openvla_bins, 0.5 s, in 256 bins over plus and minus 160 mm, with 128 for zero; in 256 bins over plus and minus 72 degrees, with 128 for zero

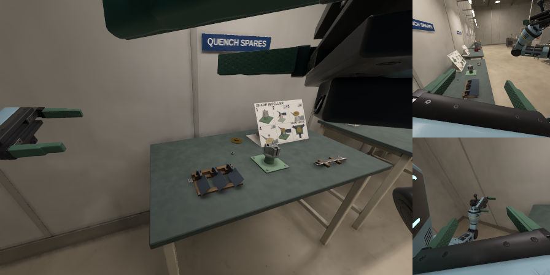R -1 -66 110, -90 -15 42, 44 -23 87, 110. L -315 -21 338, 95 -7 30, 27 68 -68, 110. Base. Head 7 27. Camera 520, 0 -89 -45

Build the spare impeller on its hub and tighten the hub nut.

128 128 128 128 128 128 255 128 128 128 128 128 128 255 136 104 130 128 128
